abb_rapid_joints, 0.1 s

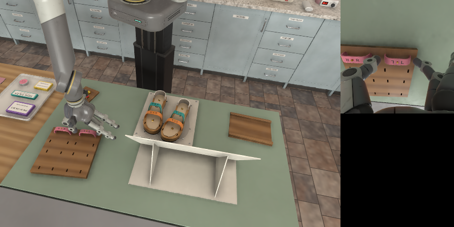R joints 5 62 18 102 -51 28 -78, 568 89 48, 0 -1 -100, -44 90 0, 81, tips 0 -54 176, 30 124 157, 0 51 178, -30 125 157. Torso joints 958. Base. Camera 919 665 847, -59 -30 -75, -51 86 6
MoveAbsJ [5.2,61.8,18.3,101.8,-51.0,27.7,-78.0], vmax, fine, tool0;
g_MoveTo 81.0;
Set_thumb [0.0,-53.6,176.1];
Set_index [30.3,124.4,157.0];
Set_middle [0.0,50.7,178.1];
Set_ring [-30.3,124.6,157.1];
Set_torso [958.1];
Set_base [0.0,0.0,0.0];

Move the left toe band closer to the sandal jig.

MoveAbsJ [4.7,62.7,17.7,101.4,-51.2,26.8,-77.2], vmax, fine, tool0;
Set_thumb [0.0,-52.5,176.1];
Set_index [30.3,124.7,156.7];
Set_middle [0.0,51.1,178.1];
Set_ring [-30.3,125.0,156.9];
